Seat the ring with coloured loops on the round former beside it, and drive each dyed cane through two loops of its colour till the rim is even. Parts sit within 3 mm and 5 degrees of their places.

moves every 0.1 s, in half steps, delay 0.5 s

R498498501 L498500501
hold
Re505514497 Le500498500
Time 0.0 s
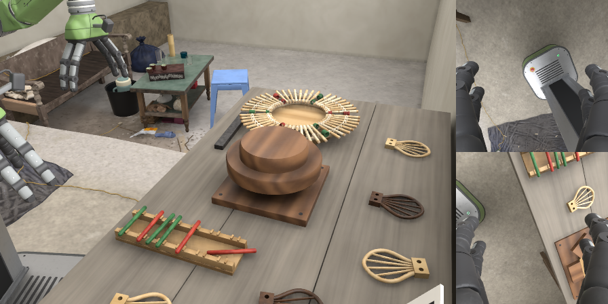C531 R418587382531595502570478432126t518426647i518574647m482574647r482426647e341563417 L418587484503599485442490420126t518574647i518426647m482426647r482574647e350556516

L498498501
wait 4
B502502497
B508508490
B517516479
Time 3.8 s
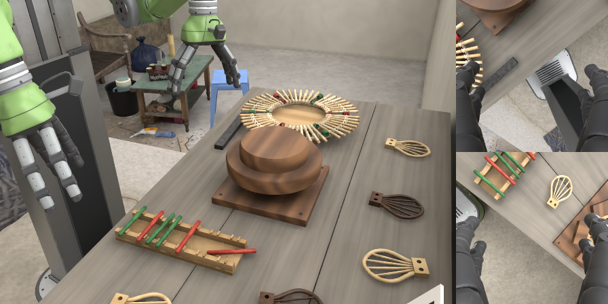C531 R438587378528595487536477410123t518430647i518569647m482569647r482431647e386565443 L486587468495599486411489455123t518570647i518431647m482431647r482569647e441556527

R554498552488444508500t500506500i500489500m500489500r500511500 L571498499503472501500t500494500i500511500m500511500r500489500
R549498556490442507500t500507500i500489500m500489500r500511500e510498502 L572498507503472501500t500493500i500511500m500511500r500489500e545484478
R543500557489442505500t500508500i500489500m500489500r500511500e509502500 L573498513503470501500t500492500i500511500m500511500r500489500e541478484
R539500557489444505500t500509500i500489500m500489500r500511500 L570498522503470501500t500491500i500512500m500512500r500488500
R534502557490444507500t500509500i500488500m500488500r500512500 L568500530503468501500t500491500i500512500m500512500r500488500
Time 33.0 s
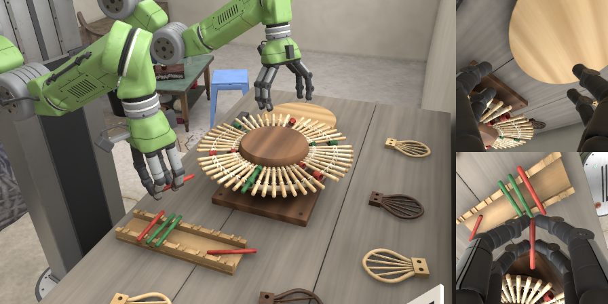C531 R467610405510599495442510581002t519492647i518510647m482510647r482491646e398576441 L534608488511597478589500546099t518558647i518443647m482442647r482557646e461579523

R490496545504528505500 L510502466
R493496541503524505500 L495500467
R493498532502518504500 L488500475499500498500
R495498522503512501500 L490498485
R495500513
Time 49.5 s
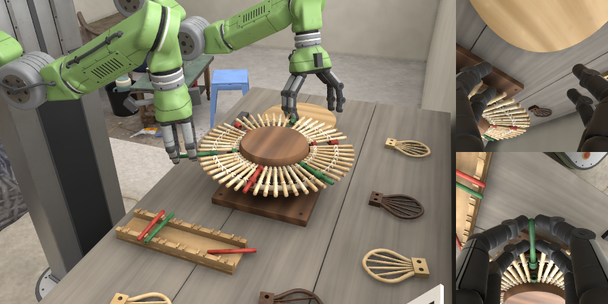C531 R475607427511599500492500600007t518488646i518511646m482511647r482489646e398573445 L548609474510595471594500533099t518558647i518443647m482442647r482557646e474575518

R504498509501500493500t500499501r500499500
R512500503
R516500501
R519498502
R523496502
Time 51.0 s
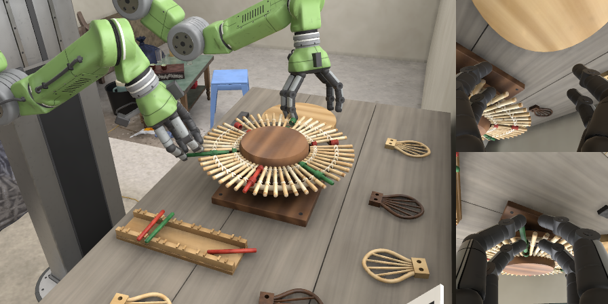C531 R479606431546589504490501600013t520486645i518515646m482516647r482484646e383582449 L548609474510595471594500533099t518558647i518443647m482442647r482557646e474575517

Rt496495502r500498501
hold
R514500502
R502500504t496495503r500497502
R486500502t497498502i500499500m500498500r500500501 L502502504
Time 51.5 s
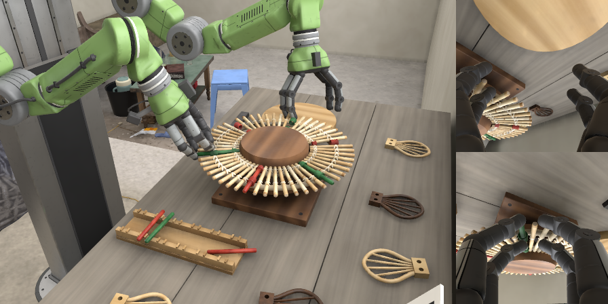C531 R484606432546589504491501600014t520485646i518515646m482516647r482485646e388582448 L547609474510595471594500533099t518558647i518443647m482442647r482557646e474575517

R469500491t499503499i500495499m500493498r500505499 L493502512501494502500
R458498474t501503499i500499500m500499500r500502499 L477502522503488501500
R457498448502500504500 L454500524504486500500
R467500423504500509500 L436496520505484502500
R491504409506502513500 L426496513507482505500
R516506405507502514500 L422498509510480506500
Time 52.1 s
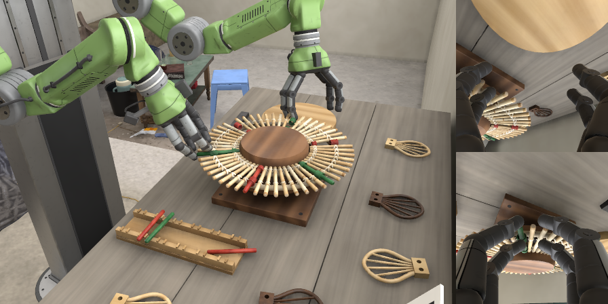C531 R481606431547588504490501600014t517484647i518514646m482514647r482485647e384582449 L548609475510595472594501535099t518558647i518443647m482442647r482557646e473576518

R532508411505502515500 L423500502510482506500
R542508413506502517500 L421500494510484506500
R548508419506502517500 L420498486508484507500
R552508424506502517500 L423498479505486506500
R559512429506502517500 L435498476504490505500
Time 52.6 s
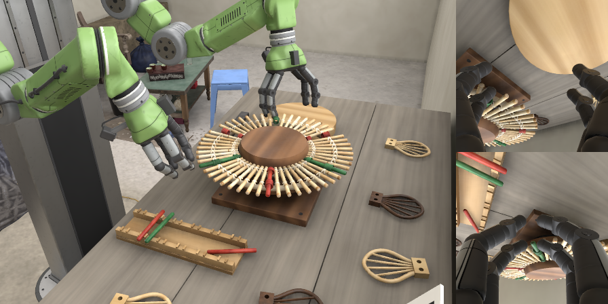C531 R475607413541591507491496599012t518486647i518514646m482514647r482486646e387581446 L533609480512597478588500548099t518558647i518443647m482442647r482557646e463579521

R565514433506502517500 L449498478504492503500
R573518440505502515500 L465500483501494502500
R578520451502502514500 L480500490
R573522471502502513500 L497500508
R563520492502502508500 L507500528500504500500
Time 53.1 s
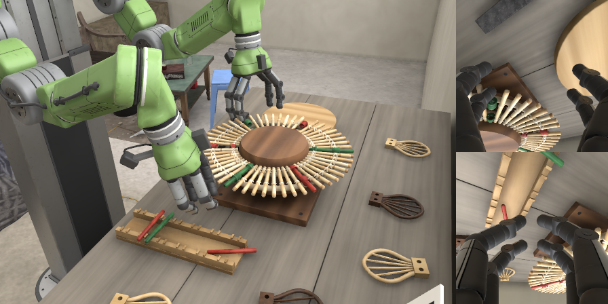C531 R488610390525596514493487599012t518486647i518514646m482514647r482486646e410572428 L513609477510599486579500561099t518558647i518443647m482443647r482557646e449580524

R546516507500502504500 L498494541
R528510513 L484490545
R514504511 L483492530
R503500505
hold
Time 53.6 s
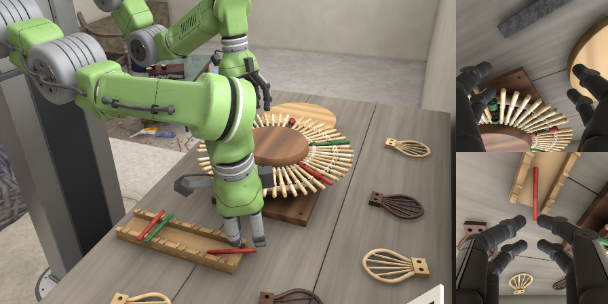C531 R508616377510597520497480598012t518486647i518514646m482514647r482486646e439551409 L507609476510599488578500563099t518558647i518443647m482442647r482557646e445581525

hold
hold
hold
L497498504
L497500504
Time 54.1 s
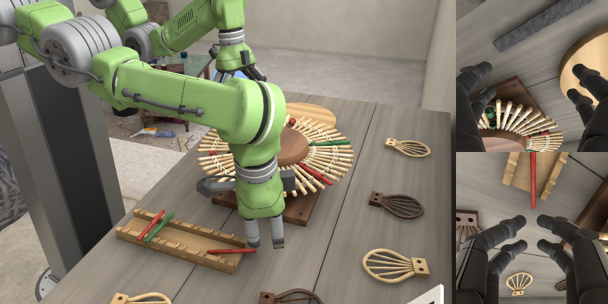C531 R512617379510598520497480598012t518486647i518514646m482514647r482486646e442547409 L505607483510599487578500562099t518558647i518443647m482442647r482557646e441580529

L499500503
hold
hold
hold
R495516507504502494500
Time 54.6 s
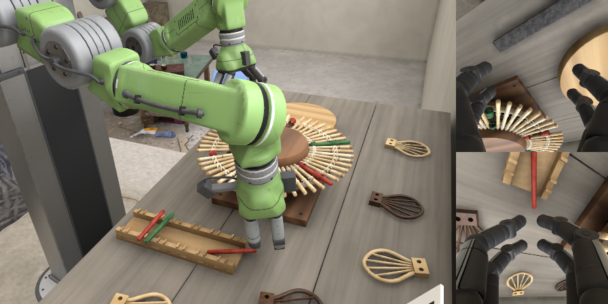C531 R513618379510598520497481598012t518486647i518514646m482514647r482486646e442547409 L505608483510599488578500562099t518558647i518443647m482442647r482557646e441580528

R491534513506504490500
R491540513504504494500
R496532511
R500524509
R499518507
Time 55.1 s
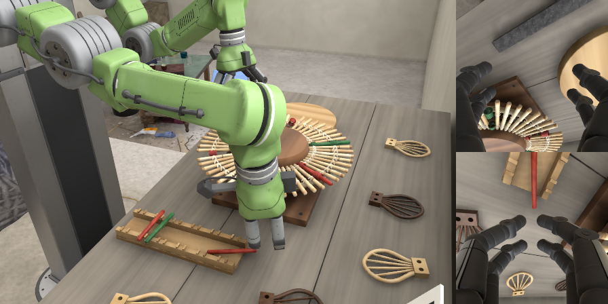C531 R513618379511597520497480598012t518486647i518514646m482514647r482486646e442547409 L505608483510599488578500562099t518558647i518443647m482442647r482557646e441580528

R497510504499500498500
R496506502
R496502502
hold
hold
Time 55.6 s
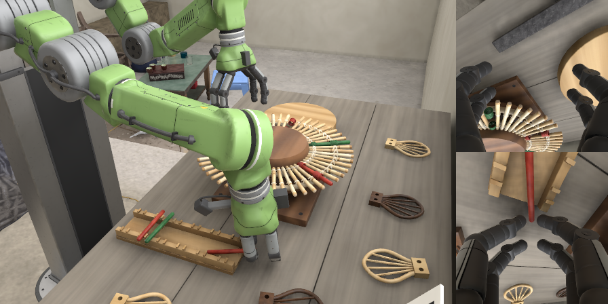C531 R512628382515596522499478598012t518486647i518514646m482514647r482486646e440553410 L505608483510599488578500562099t518558647i518443647m482442647r482557646e441580528

Rt500503500i500498500m500497500r500502500
Rt500505500i500496500m500495500r500504500
Rm500495500
Rt500505500i500496500m500494500r500504500
Rt500499500i500501500m500494500r500504500
Rt500499500r500504501
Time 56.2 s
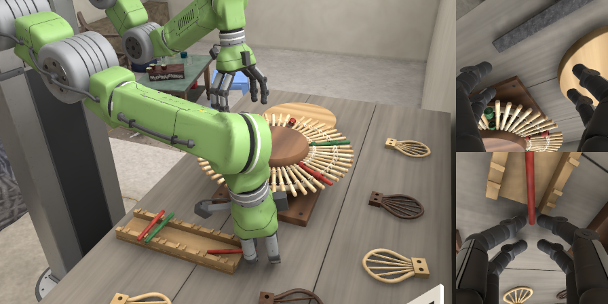C531 R512629382515596522499478598011t518487646i518514646m482514647r482486646e439554411 L505608483510599488578500562099t518558647i518443647m482442647r482557646e441580528

Rr500504501
Rt500501500i500498499m500498499r500501499
R498498501t500506498i500491497m500491496r500507496
Rt500510496i500485494m500486493r500513493
R498496501t500511495i500484493m500483491r500515492
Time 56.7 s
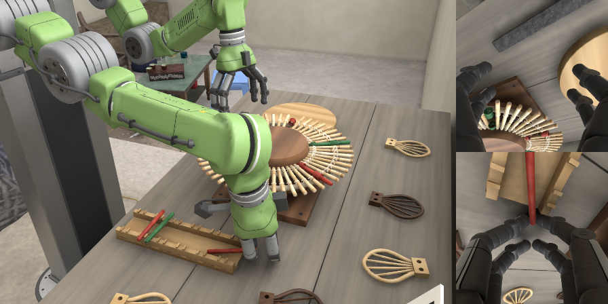C531 R512629382515596522499478598007t518490647i518513647m482506647r482491647e439554411 L505608483510599488578500562099t518558647i518443647m482442647r482557646e441580528

R497488499
R495480498r500515493
R488468499m500485492
R478458500500498500500
R459454507499488498500
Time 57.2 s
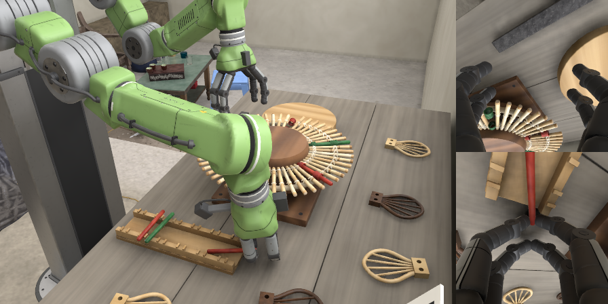C531 R512629382515596522499478598003t518492646i518510646m482504646r482493646e439554411 L505608483510599488578500562099t518558647i518443647m482442647r482557646e441580528

R441458515496476497500
R433470523496470497500
R434480525496466497500
R439490525495466498500
R443496525495466498500
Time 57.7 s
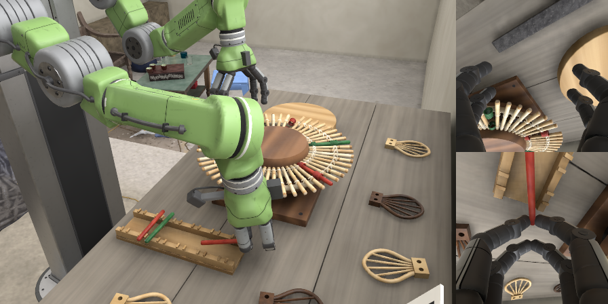C531 R507620381515596522495479598003t518492646i518510646m482504646r482493646e434558413 L505608483510599488578500562099t518558647i518443647m482442647r482557646e441580528

R447500528497464499500
R448500530497464499500
R450502529496466497500
R450504529496466497500
R450504531499464498500
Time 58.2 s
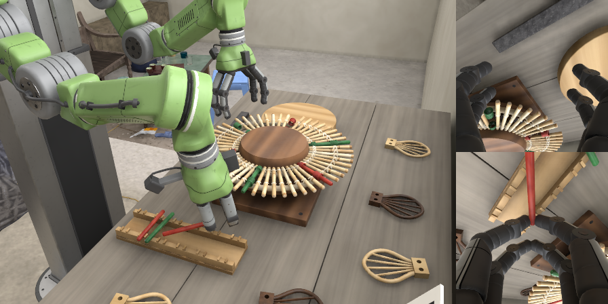C531 R492615387513597521469484594003t518492646i518510646m482504646r482493646e423565419 L505608483510599488578500562099t518558647i518443647m482442647r482557646e441580528

R451504532499466498500
R451506532496466497500e461498530 Le502502499
R453506536496466497500
R451508541498466496500
R451510546499466498500
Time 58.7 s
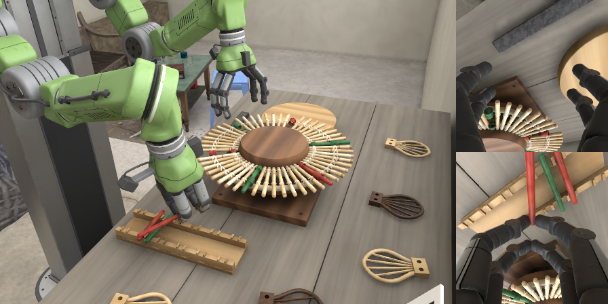C531 R477616396508597521437489577003t518492646i518510646m482504646r482493646e411569428 L505608483510599488578500562099t518558647i518443647m482442647r482557646e441580528

R456508543499470498500
R462506541499476498500
R474506533500484500500
R483504524500490500500
R491500513
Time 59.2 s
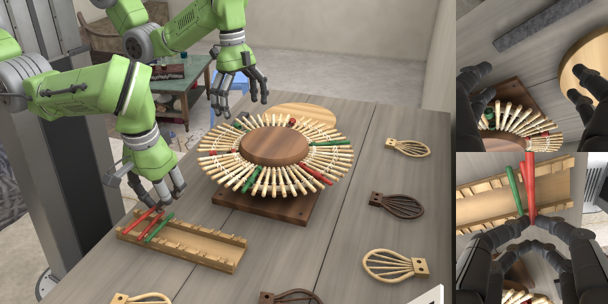C531 R465617405506598520417493556003t518492646i518510646m482504646r482493646e401569435 L505608483510599488578500562099t518558647i518443647m482442647r482557646e441580528

hold
hold
hold
R500510500500500496500
R500518500500500491500
